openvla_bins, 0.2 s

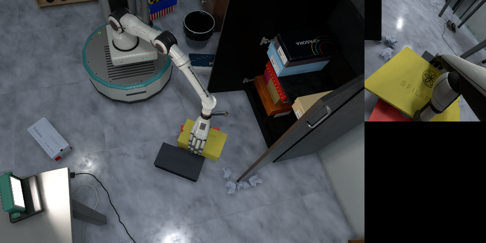R 137 109 1717, 1 37 93, -33 88 -35, 136, tips 22 -43 157, 30 175 157, 6 175 159, -18 177 153, -41 170 127. Base. Camera 1747, 5 -43 -90

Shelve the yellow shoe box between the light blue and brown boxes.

128 130 132 128 128 128 255 128 128 128 128 128 128 128 128 128 128 128 128 128 128 128 128 128 128
